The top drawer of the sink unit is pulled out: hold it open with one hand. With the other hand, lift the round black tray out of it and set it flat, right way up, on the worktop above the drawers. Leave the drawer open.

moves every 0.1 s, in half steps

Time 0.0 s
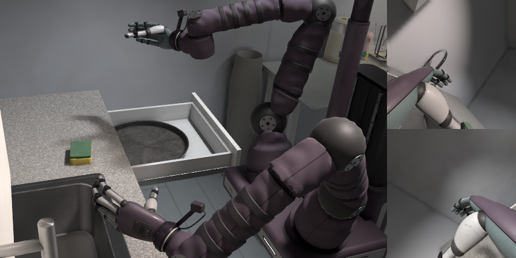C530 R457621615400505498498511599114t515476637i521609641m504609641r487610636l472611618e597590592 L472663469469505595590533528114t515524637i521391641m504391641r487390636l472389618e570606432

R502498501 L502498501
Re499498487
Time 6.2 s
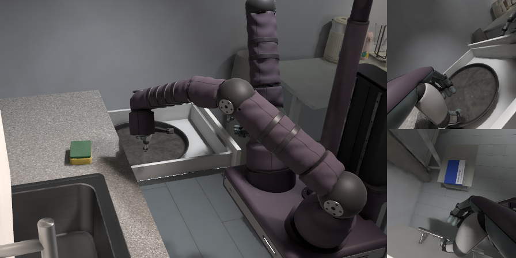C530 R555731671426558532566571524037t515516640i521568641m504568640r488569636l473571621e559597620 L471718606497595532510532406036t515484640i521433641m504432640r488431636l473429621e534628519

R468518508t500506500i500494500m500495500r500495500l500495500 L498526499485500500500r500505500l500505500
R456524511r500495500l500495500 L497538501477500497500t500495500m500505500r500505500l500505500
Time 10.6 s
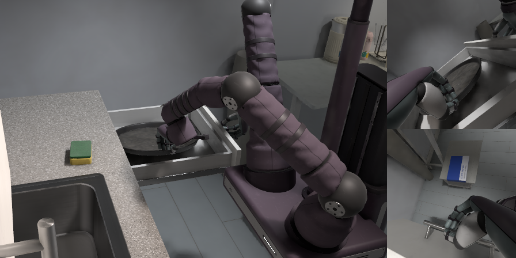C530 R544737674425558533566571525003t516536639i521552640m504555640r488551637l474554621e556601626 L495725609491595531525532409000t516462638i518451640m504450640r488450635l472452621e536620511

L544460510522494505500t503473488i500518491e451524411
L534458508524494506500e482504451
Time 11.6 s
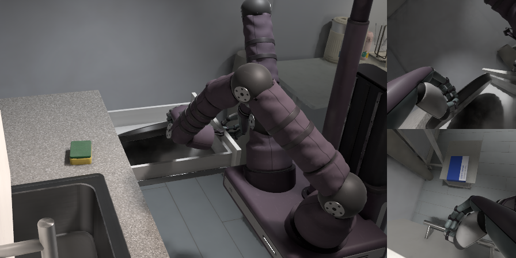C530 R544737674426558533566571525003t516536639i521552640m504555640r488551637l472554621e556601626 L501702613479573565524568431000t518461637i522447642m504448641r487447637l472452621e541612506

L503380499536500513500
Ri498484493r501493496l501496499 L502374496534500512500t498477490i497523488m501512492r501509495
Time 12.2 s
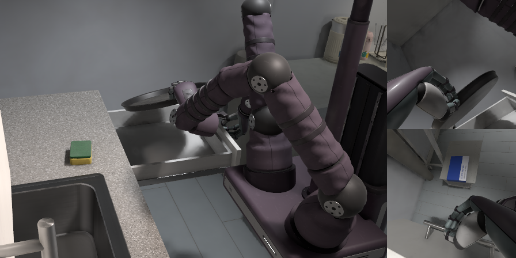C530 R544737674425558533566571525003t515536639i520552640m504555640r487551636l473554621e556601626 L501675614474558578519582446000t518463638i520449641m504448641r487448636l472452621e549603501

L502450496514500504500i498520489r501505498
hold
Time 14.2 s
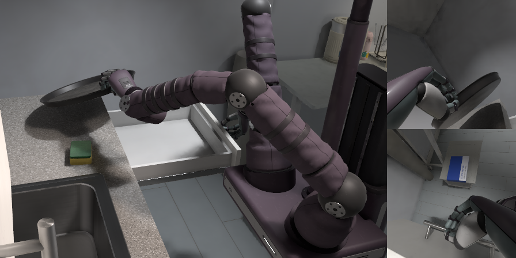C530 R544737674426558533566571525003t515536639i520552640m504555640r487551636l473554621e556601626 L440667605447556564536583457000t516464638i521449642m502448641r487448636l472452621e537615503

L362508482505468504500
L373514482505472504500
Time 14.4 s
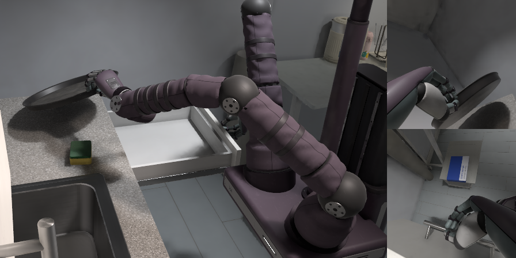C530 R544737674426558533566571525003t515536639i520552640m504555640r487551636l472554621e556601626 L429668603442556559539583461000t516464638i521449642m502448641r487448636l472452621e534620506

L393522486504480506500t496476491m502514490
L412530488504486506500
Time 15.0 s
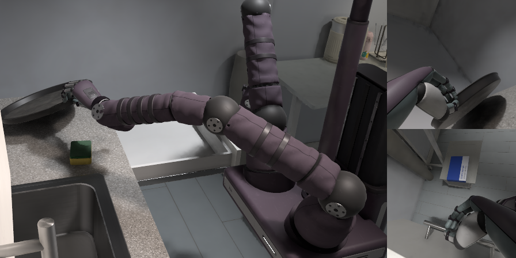C530 R544737674426558533566571525003t515536639i520552640m504555640r487551636l472554621e556601626 L412677601438557554543582463000t515464638i521450641m502449641r487448636l472452621e526636510

L502542490493500495500
L508542491491500490500
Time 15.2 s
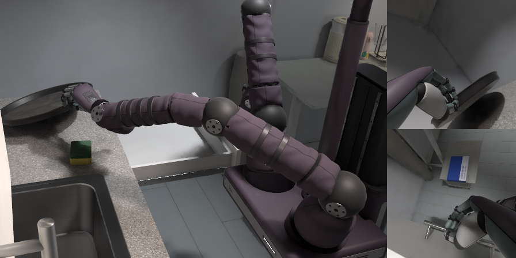C530 R544737674426558533566571525003t515536639i520552640m504555640r487551636l472554621e556601626 L412681600439559553544581462000t515464638i521451641m502449640r487448636l472452621e525637510

L508546491487500484500
L509546493485500480500i498518490r501505498
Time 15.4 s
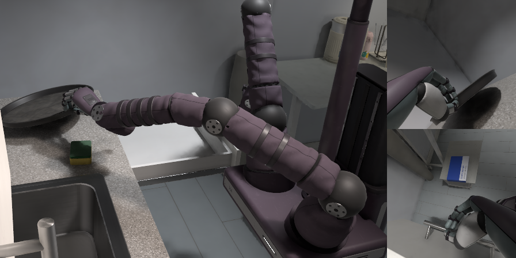C530 R544737674425558533566571525003t515536639i520552640m504555640r487551636l472554621e556601626 L413685600442563551548577459000t514464638i520452640m503450639r487449635l472452621e525638510

L509550493481500479500
L509550493481500479500
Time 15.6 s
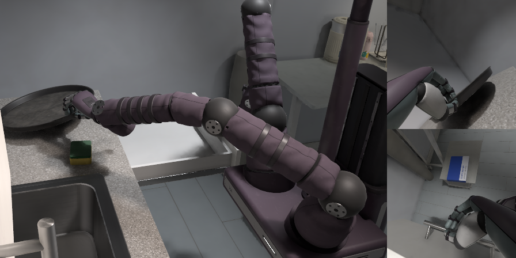C530 R544737674425558533566571525003t515536639i520552640m504555640r487551636l472554621e556601626 L414689599446569548552572454000t513464638i518452640m502451639r487449635l472452621e525638511

L508550491481500479500t499475490i500518489
L507546490481498479500
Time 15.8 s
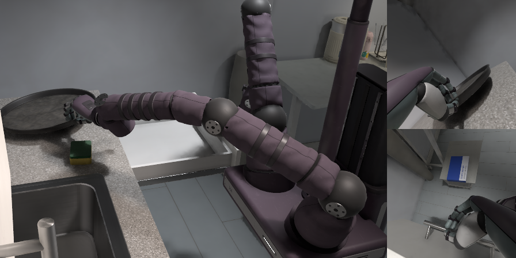C530 R544737674426558533566571525003t515536639i520552640m504555640r487551636l472554621e556601626 L415694598451575544556566451000t514466639i526454640m503452638r487450635l472452621e525639512

L504542491481498479500i497515492r501503499
L506538492481498479500t498471489i492507496m502508495
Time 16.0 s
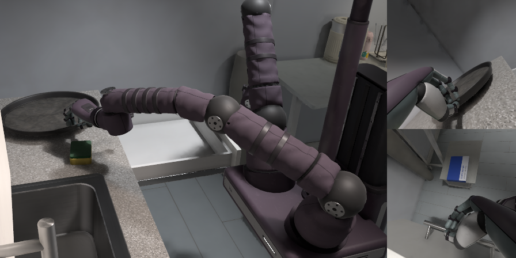C530 R544737674426558533566571525003t515536639i520552640m504555640r487551636l472554621e556601626 L415698598455580541560561448000t513466639i523454639m503453637r488450635l472452621e527639517

L505532493484498482500t499470488i494509495
L504524495486498487500t501472489i498513493
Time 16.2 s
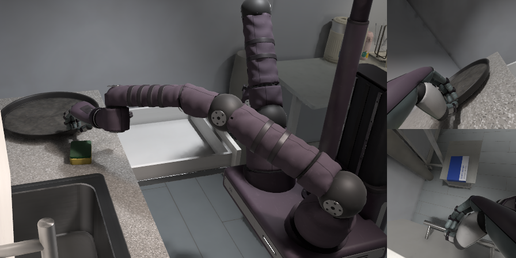C530 R544737674425558533566571525003t515536639i520552640m504555640r487551636l472554621e556601626 L415701597459584537563555445000t512465639i521453639m505452638r488449635l472452621e530641524

L504520495490498489500
L503516497491498492500
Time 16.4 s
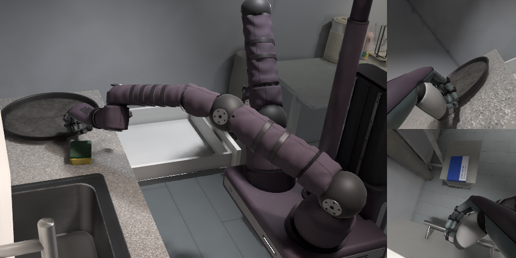C530 R544737674425558533566571525003t515536639i520552640m504555640r487551636l472554621e556601626 L415703597462586534565552444000t512465639i523454639m505452637r488449635l472452621e531643527

L503516497492498492500t503473489r500504498
L503514499492500492500
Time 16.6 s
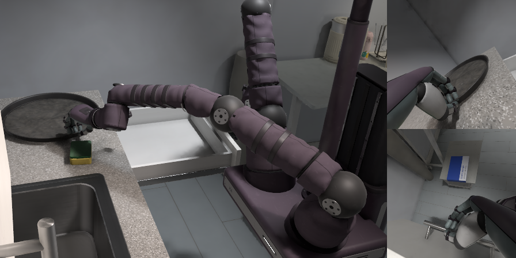C530 R544737674425558533566571525003t515536639i520552640m504555640r487551636l472554621e556601626 L416704597463587532566549443000t513466639i523454639m505452637r488450635l472452621e532645529

hold
hold
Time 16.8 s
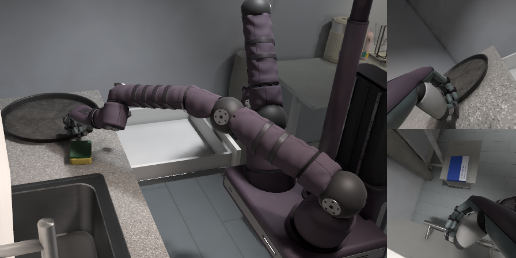C530 R544737674425558533566571525003t515536639i520552640m504555640r487551636l472554621e556601626 L416705597465588531567547442000t513466639i523454639m505452637r487450635l472452621e532647531

Lt504472488m500508496
hold
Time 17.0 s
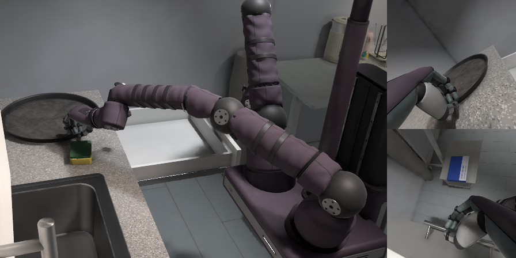C530 R544737674425558533566571525003t515536639i520552640m504555640r487551636l472554621e556601626 L416705597465588531567547442000t513465639i523454639m504452637r487450635l472452621e532647531

hold
Rt498522491i500488495m500493496r502493496l501497499 Lt503477492i497510495m500506497r501502499
Rt499508497i500495498m500497498r501497499l500499500 L503500497t501491497i499504498m500502499r500501500
Rt500499500i499501500m500501500r500501500l500501500 L503498497t500501500i501499500m500499500r500499500l500499500
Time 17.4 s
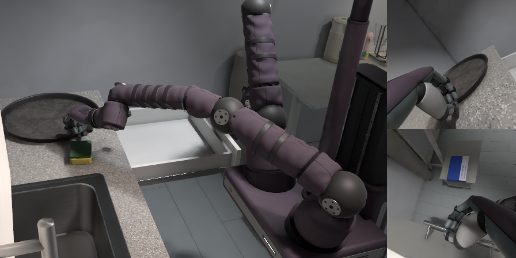C530 R544737674425558533566571525004t515535639i521552640m504556640r487551637l472554621e556601626 L416705597465588531567547442000t513466639i522453639m504452637r488449635l472452621e532647531

Rt500497500i499503500m500503500r500503500l500503500 Lt500503500i501497500m500497500r500497500l500497500
Rt499496500i499505500m500505500r500505499l500505500 L503494497t500504500i500496500m500495500r500495500l500494500
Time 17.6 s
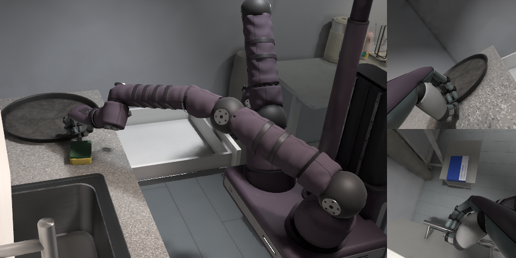C530 R544737674425558533566571525009t515533639i520555640m504558640r487554636l472556621e556601626 L416705597465588531567547442003t513468639i523451639m504450637r488447635l472450621e532647531

R502498496t499481500i500516500m500515500r499518499l500512500 L503490497t501516500i501485500m500485501r500485500l500485500
R511492494t500473500i500527499m500520500r500523500l501518500 L503474497t502525500i500478501m500477502r500480501l500472500
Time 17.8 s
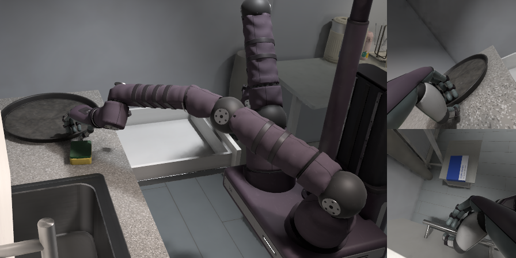C530 R544737674426558532566571524030t515521639i520566640m504568640r486565636l472564621e556601626 L416705597465588531567547442022t513478639i524442639m504440638r487438635l472439621e532647531

R525482491t500480500i501518500m500513500r501516500 L506458496t502520500i499477501m500483502
R548470490t500491500i501506500r501508500l500510500 L511432490501500503500t501513500i498486501m500489502r500489501
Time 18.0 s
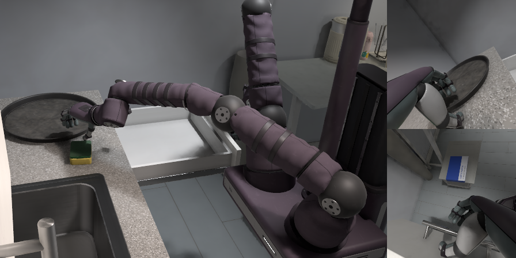C530 R546736673426558532566571524055t515508639i521579640m504577640r487576636l473575621e557601625 L416702597465588531567547442050t515492639i523426640m504427640r488427636l472422621e533646531

R564458493l500507499 L519408482504500506500t500503500m500495501l500496499
R575456504 L532400470510500511500
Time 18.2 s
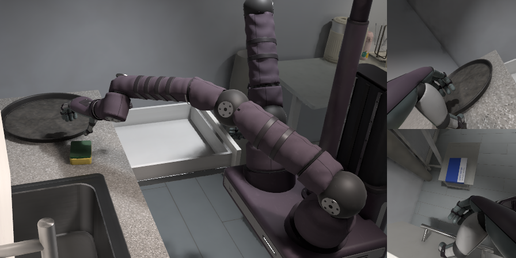C530 R551733673426558532566571524055t515507639i521577640m504577640r487578636l473579621e558599623 L417695595464588532566548443055t515494640i522423641m504424640r487423636l472420621e534641530

R576460515 L543406460515500515500t500499500i499500500
R572466525 L552418455516500518500
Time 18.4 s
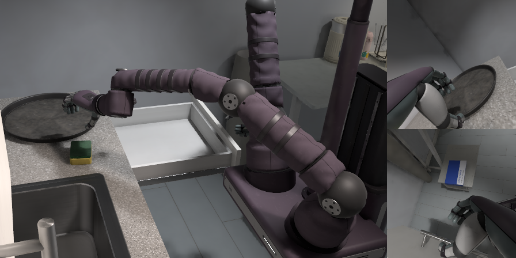C530 R557730674425558532566571524055t515507639i521577640m504577640r487578636l473580620e559597621 L420687592460584536564554445055t515493640i521423641m504423640r487423636l472420620e536631525

R562474527 L552432459514500517500e495404365
R553478529 L549442467513500516500e493432375
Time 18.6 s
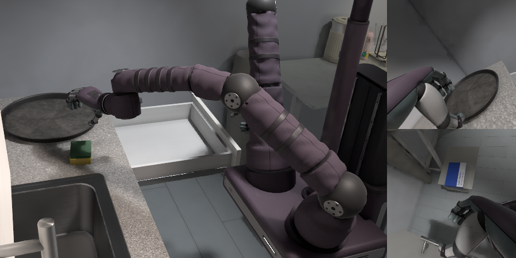C530 R561728676425558532566571524055t515507639i521577640m504577640r487578636l473580620e560597620 L423682589455581539561559447055t515493640i521423640m504423640r487423636l472420620e536622514

R547482527 L545450471512502514500
R543484527 L539454471512502514500
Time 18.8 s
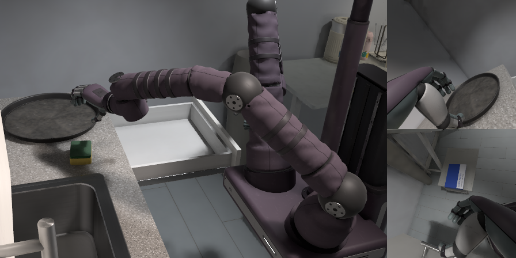C530 R565727679425558532566571524055t515507639i521577640m504577640r487578636l473580620e560597621 L427678588453578541559563449055t515493640i521423640m504423640r487423636l472420620e536618505

R541486526 L535456469512502514500
R538488523 L531462470512500512500
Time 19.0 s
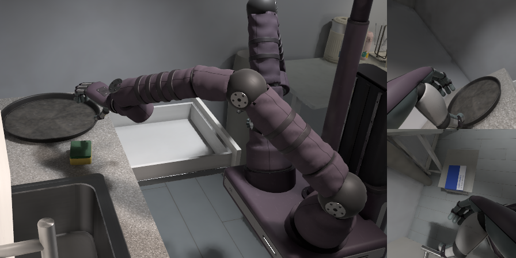C530 R568726681426558532566571524055t515507639i521577640m504577640r487578636l473580620e560598622 L429675586450575543556566450055t515493640i521423640m504423640r487423636l472420620e537614502

R528490516 L521472476
hold
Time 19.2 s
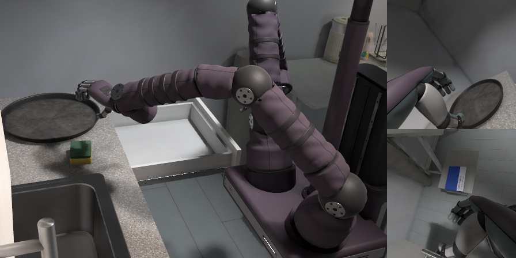C530 R570725682425558532566571524055t515507639i521577640m504577640r487578636l473580620e561598623 L431672584448573545555569452055t515493640i521423640m504423640r487423636l472420620e540611501

hold
L502496496502500501500
